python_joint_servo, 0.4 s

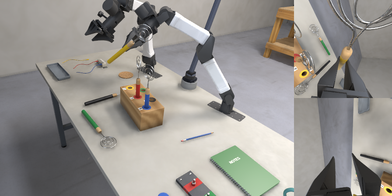R joints 14 13 61 66 116 -83, 501 -305 327, 67 -29 -69, -73 -8 -68, 51. L joints 49 37 28 66 123 -96, 502 -14 352, 83 -13 -55, 38 -58 72, 19. Camera 1074 694 676, -60 -60 -53, -73 69 5
right.servo_j([0.251, 0.220, 1.067, 1.154, 2.030, -1.453])
right.gripper.move(0.051)
left.servo_j([0.858, 0.649, 0.484, 1.143, 2.139, -1.683])
left.gripper.move(0.019)

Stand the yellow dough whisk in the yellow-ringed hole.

left.servo_j([0.964, 0.713, 0.476, 1.239, 2.278, -1.799])
left.gripper.move(0.009)
